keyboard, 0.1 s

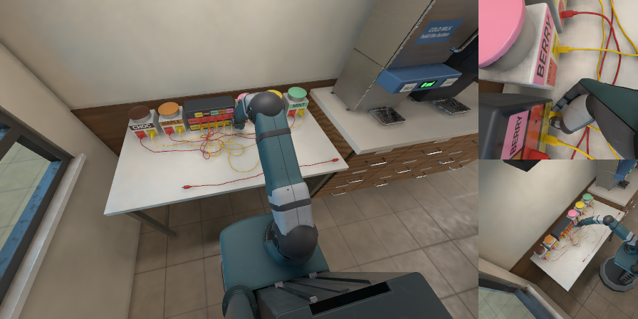R -47 697 769, -65 50 57, 65 76 7, 1, tips 12 36 123, 18 58 126, 7 45 62. Base. Head -12 55. Camera 733, 0 82 57, 100 0 0

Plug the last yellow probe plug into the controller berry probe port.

> a1 w1 x1 thumb 1 0 0
